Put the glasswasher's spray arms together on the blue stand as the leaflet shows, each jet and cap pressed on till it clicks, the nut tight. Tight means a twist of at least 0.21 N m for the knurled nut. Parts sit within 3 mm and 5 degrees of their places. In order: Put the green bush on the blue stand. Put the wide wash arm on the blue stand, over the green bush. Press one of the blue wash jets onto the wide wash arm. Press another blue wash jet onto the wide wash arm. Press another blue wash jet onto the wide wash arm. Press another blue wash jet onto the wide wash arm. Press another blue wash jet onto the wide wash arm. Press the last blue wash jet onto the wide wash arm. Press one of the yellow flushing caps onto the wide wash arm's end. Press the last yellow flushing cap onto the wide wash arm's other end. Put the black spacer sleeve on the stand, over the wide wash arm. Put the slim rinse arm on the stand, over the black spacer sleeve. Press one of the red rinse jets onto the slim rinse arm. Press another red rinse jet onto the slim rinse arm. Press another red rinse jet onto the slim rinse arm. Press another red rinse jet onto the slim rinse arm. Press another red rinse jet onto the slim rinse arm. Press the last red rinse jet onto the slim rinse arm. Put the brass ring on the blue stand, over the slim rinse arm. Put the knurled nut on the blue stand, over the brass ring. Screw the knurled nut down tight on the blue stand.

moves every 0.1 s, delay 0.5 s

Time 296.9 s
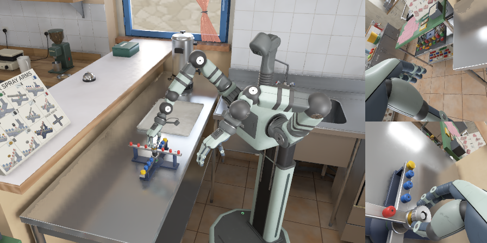C529 R468720583500600500426501432024t509520604i520554605m506559605r491536547e525619624 L530662475499600500591501542080t513510603i518411604m503411605r489410602e620616485

Rt505515496i498494498m499491497
Rt500501500i500499500m500499500
Rt500499500i500501500m500501500
Ri500501500
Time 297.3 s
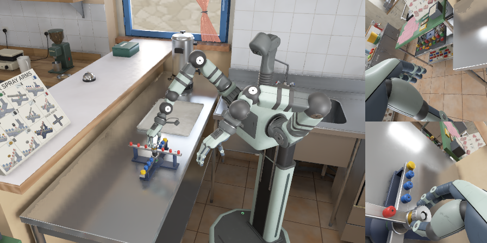C529 R469721583500600500427500431023t512521604i521554605m506559605r491536547e525619624 L530662476499600500591501542080t513510603i518411604m503411605r489410602e620616485

Rt501500500i500501500m500501500
Rt501500500i500501500m500501500
Rt501496500i500504500m500505500
Rt501493500i500510500m500508500r500499504
Rt501494500i499510500m499506500
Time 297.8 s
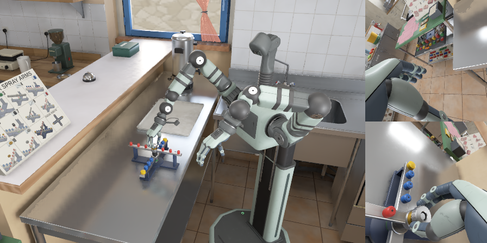C529 R468721583500600500427500431027t511518604i521555605m506560605r491536547e525619624 L530662476499600500591501542080t513510603i518411604m503411605r489410602e620616485

Rt501497500i499506500m499502500r500499504
Rm499498500r500499505
Rt500501500
R502495501
R503488502
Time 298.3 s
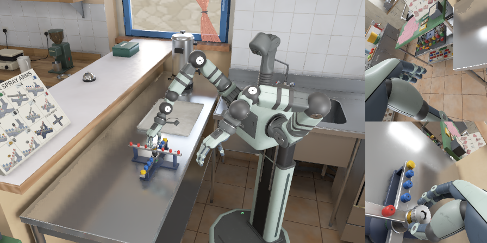C529 R468721583500600500427500432035t512515604i521560605m506565606r491536548e525619624 L530662476499600500591501542080t513510603i518411604m503411605r489410602e620616485

R505479504t500497500i500503500m500503500r500500501
R510472507t500493500i500506500m500507500
R516466510t500490500i500510500m500510500
R522461514
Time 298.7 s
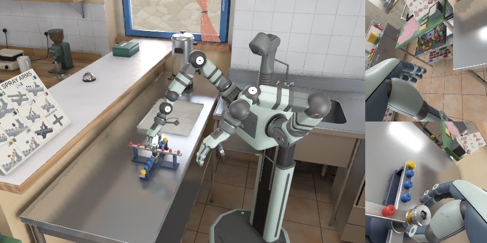C529 R468721583500600500427500431041t512512604i520566605m505566606r491534554e525619624 L530662476499600500591501542080t513510603i518411604m503411605r489410602e620616485

R524463516
R522469515
R519476513e528488505
R517479513e534487471
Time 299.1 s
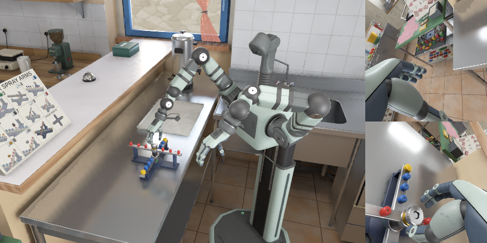C529 R471711585500600500427500431048t512509604i520570605m505570606r491534555e534612628 L530662476499600500591501542080t513510603i518411604m503411605r489410602e620616485

R519480513e537491441
R521480512e532498440
R519486510e521502460
R514494508e509503480
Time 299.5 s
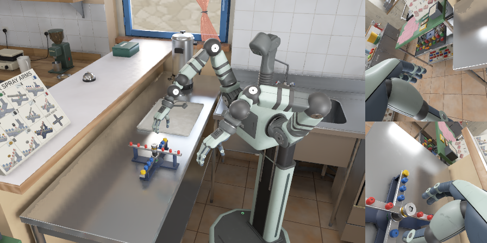C529 R480698590500600500427500431060t512503604i520576605m505576606r491534555e545606633 L530662476499600500591501542080t513510603i518411604m503411605r489410602e620616485

R507499506e502502492
Re499501498
R500501502
hold
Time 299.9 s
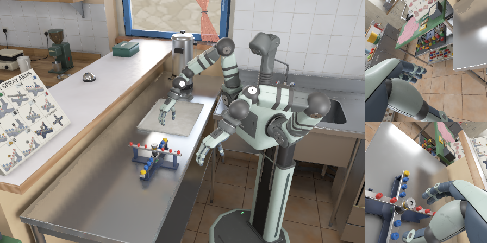C529 R487690595500600500427500432061t512503604i520576605m505576606r491534555e560602616 L529662476499600500591501542080t513510603i518411604m503411605r489410602e620616485

hold
hold
hold
hold
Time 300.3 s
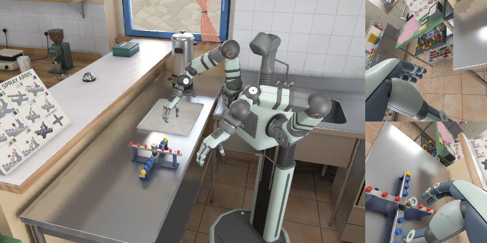C529 R491688597500600500427500431061t512503604i520576605m505576606r491534555e563603610 L530662476499600500591501542080t513510603i518411604m503411605r489410602e620616485

hold
hold
hold
hold
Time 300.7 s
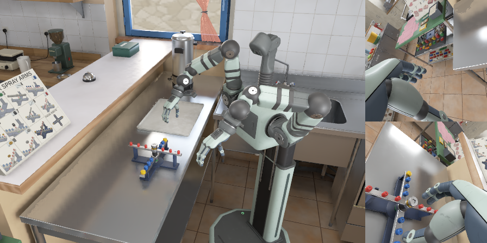C529 R491688597500600500427500431061t512503604i520576605m505576606r491534555e563603610 L530662475499600500591501542080t513510603i518411604m503411605r489410602e620616485

hold
hold
hold
hold
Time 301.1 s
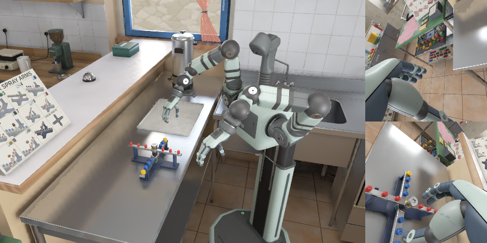C529 R491688597500600500427500431061t512503604i520576605m505576606r491534555e563603610 L530662476499600500591501542080t513510603i518411604m503411605r489410602e620616485

hold
hold
hold
hold
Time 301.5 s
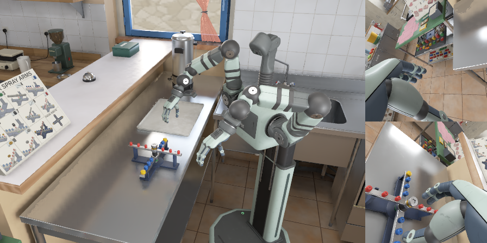C529 R491688597500600500427500431061t512503604i520576605m505576606r491534555e563603610 L530662476499600500591501542080t513510603i518411604m503411605r489410602e620616485

done
